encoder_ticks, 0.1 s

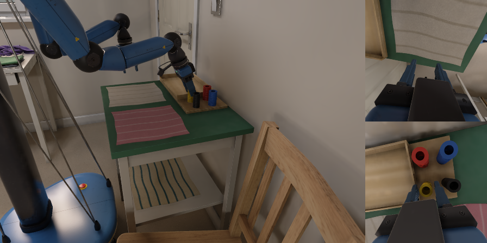R joints -17 21 78 -7 -78 17, 627 -75 862, 37 -1 -93, 0 -100 1, 42. L joints 1 -4 118 0 -109 -93, 415 223 890, 9 0 -100, -100 3 -9, 50. Torso joints 718. Base. Camera 259 -992 1251, 30 82 -48, 94 -33 1
1853,2288,2931,1969,1162,2247,42,2065,1999,3393,2052,811,992,50,718,0,0,2048

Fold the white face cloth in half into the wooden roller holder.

1853,2286,2979,1977,1117,2227,42,2065,1999,3393,2052,811,992,50,718,0,0,2048
